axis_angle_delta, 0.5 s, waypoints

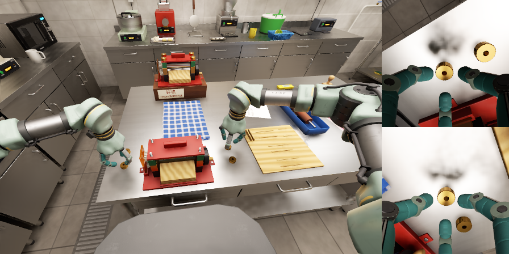R 518 -232 48, 0 0 -100, -87 -50 0, 38, tips 0 -27 147, 23 14 146, -23 13 146. L 479 227 47, -1 0 -100, 100 3 -1, 37, tips 0 27 146, 23 -13 147, -23 -13 146. Base. Head -7 45. Camera 108 -10 570, 70 -9 -71, -12 -99 0

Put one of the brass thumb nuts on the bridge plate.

right position: 0.0 -0.1 -3.5; rotation: -0.95 0.33 -0.01 0.6; gripper: 3.7; thumb: 0.0 0.1 0.0; index: 0.0 0.0 0.0; middle: 0.0 0.0 0.1
left position: -0.2 -0.1 -3.4; rotation: 1.00 -0.01 0.00 0.5; gripper: 3.8; thumb: 0.0 0.0 0.0; index: 0.0 0.0 0.0; middle: 0.0 0.0 0.0
base: 0.0 0.0 0.0
